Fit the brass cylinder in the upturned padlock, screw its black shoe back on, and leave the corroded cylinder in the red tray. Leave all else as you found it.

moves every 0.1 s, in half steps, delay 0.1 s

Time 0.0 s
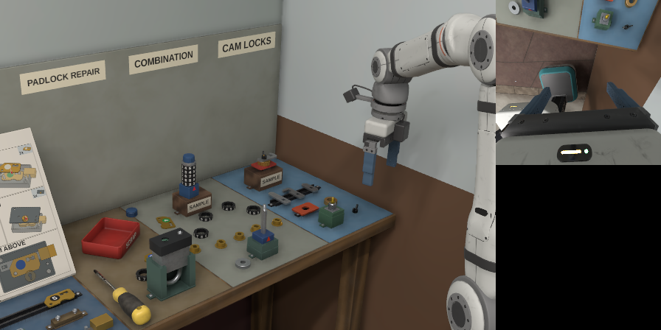C524 R573643571500600501556499583110e595553486

hold
B503500500
B512500500
B524500500
B533500500
B539500500
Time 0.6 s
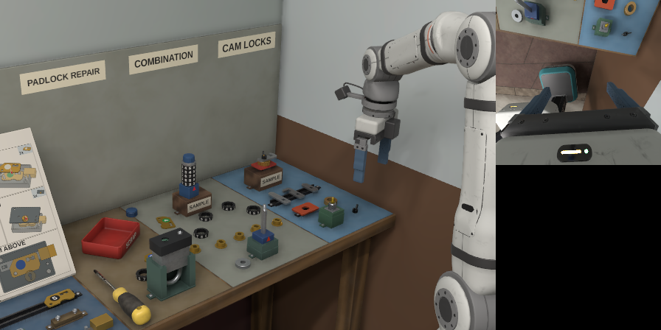C524 R565643577500600501556499583110e587553491

B543500500
B542500501
B538500501
B530500501
B520500501
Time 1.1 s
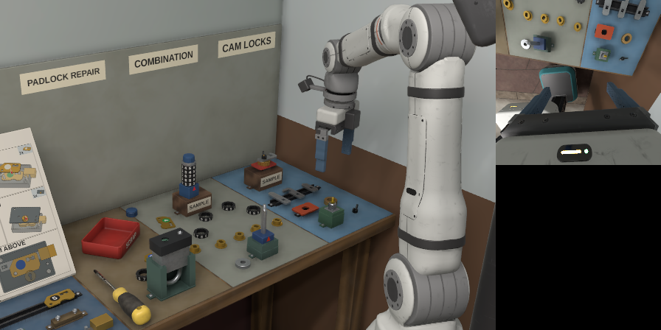C524 R547643588500600500556499583110e570553503

hold
hold
hold
hold
hold
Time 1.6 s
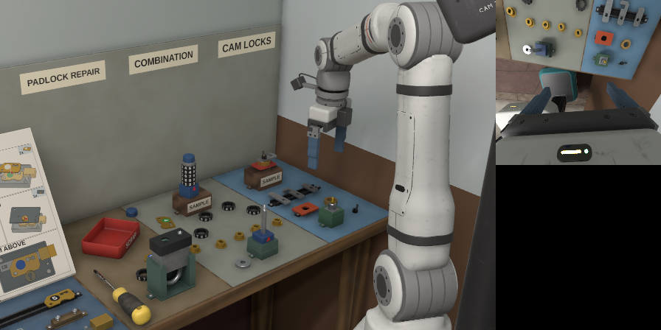C524 R546643589500600501556499583110e568553504

hold
R485500491500506500465 B500500500
R466500478500514500500
R444500463500522500500
R425502449500530500500
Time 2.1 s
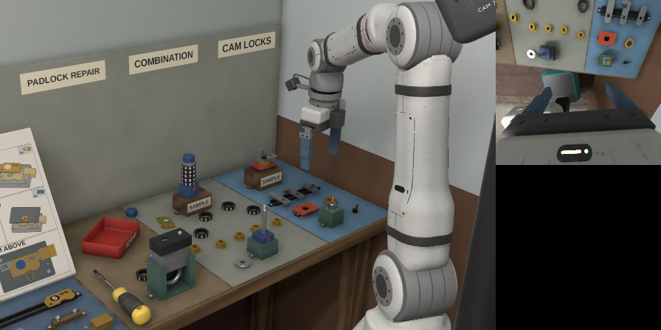C524 R541643586500600501562499579101e567553503

R415502445498534501500
R410502443498534501500
R410502443500536500500
R410502443500536500500
R410502443498536501500
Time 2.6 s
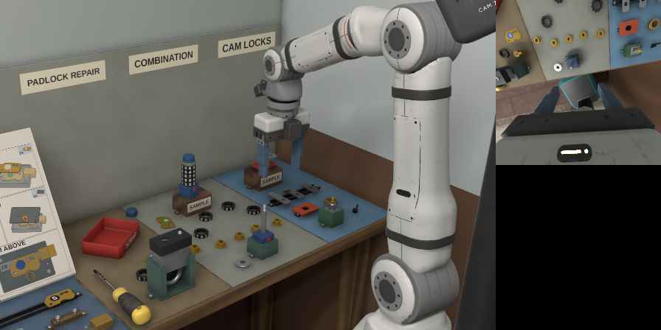C524 R515644569501600501585499552075e564553497

R410502443498536501500
R410502443500536500500
R409504444501536502500
R409506444500536503500
R409506444498536501500
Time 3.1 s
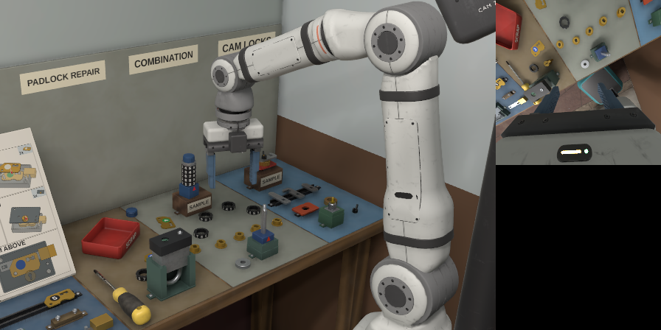C524 R490645554500600501598499521075e557553497

R412506444498534501500
R417504448498532501500
R435504459498526501500
R456502473500518500500
R477500487
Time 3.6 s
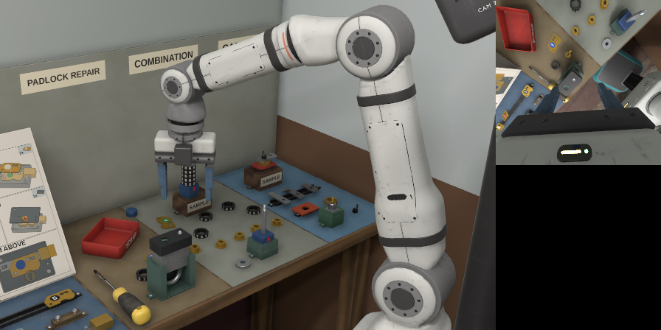C524 R471646541501600500600499494075e548556499

hold
R500500500500500503500
hold
hold
hold
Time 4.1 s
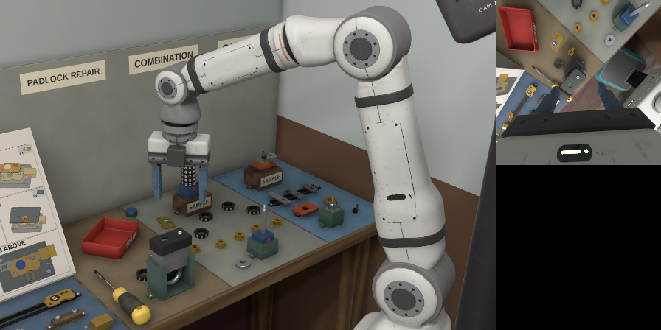C524 R470646541500600500600500493075e547556499

R500506500499522498460
R500512500499546498460
R500518500500570500460
R500522500502586499460
R500522500502592499460
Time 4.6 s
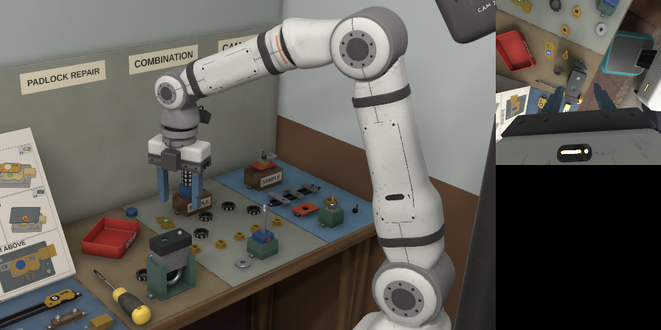C524 R470650541500600500585500447050e546556499

R498524501500594500500
R500522500500594500500
R500522500502594499500
R500524500502594499500
R500524500500592500500
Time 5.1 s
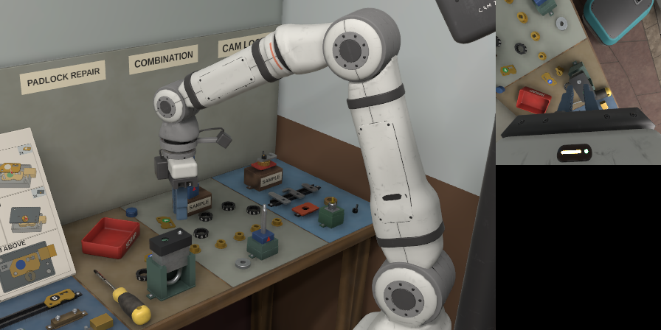C524 R470657541501600500513500401019e543557501

R500518500500576500500
R500512500500554500500
R500506500501530502500
R500502500502512499500
hold
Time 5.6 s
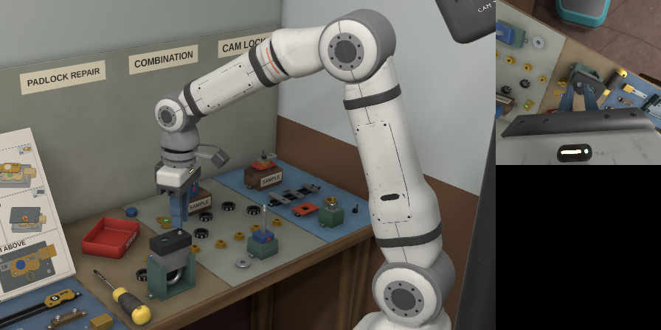C524 R470660541501600500469500405019e542558501

R500500500500500500500
hold
hold
hold
R499512498
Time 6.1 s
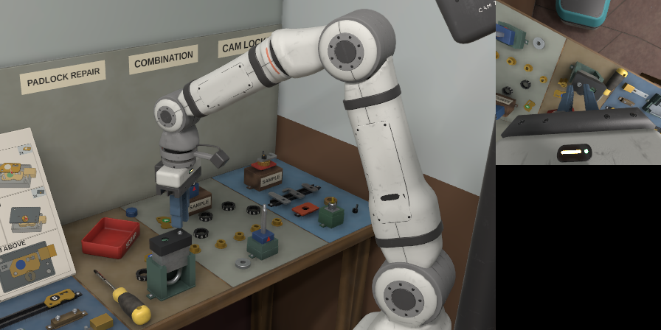C524 R470660541501600500469500405019e542558501

R500522497
R499522498
R499516498
R500512500
R500510500
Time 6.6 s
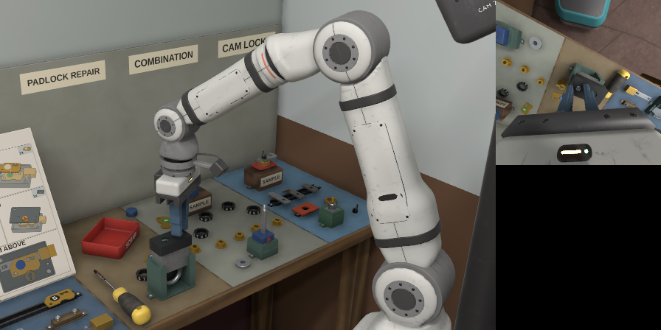C524 R470665541501600500469500405019e540558502

hold
hold
R502502499
R502504499
hold
R502504499500502500500
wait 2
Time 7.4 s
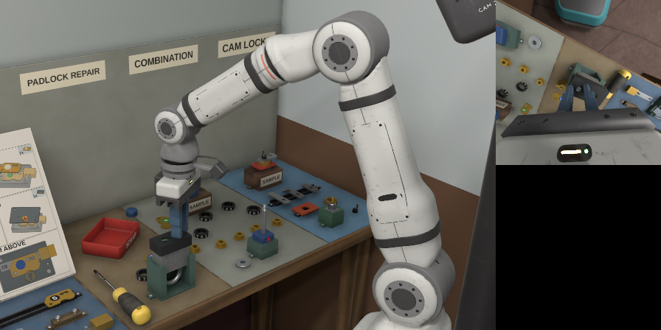C524 R470665541500600501469500405019e540558502

R500504500499500498481
hold
hold
hold
R502504499500494500500
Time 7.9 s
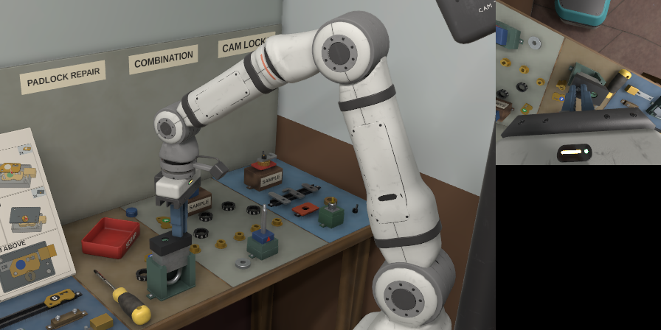C524 R470665541500600500469500405008e540559502

R502504499500470500500
R502502499500442500500
R502500499500416500500
R502500499500398500500
R502498499499390498500
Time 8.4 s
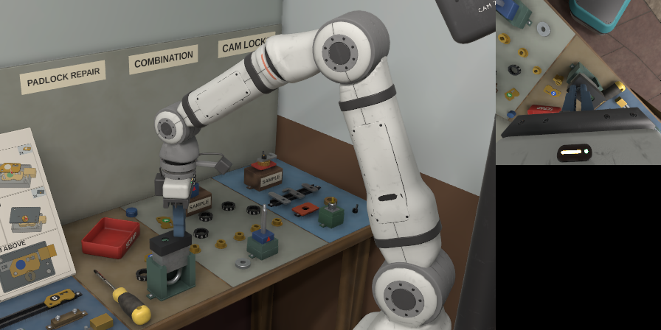C524 R470665541500600501518501402008e541558502

R502498499499390498500
R503498500498390501500
R503498500498390501500
R501498502500390500500
R501498502500390500500
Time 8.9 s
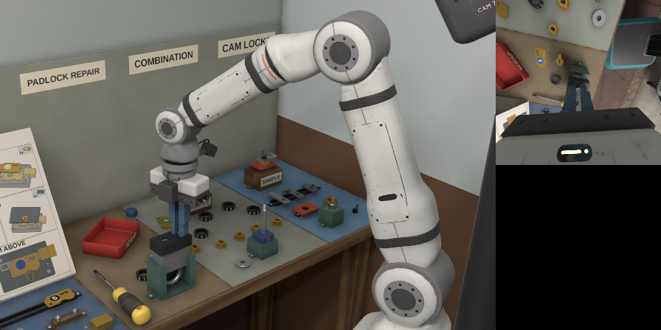C524 R470665540500600500590500456008e541558502

R501498502500390500500
R500498500500390500500
R500498500500390500500
R500498500500390500500
R500498500500390500500
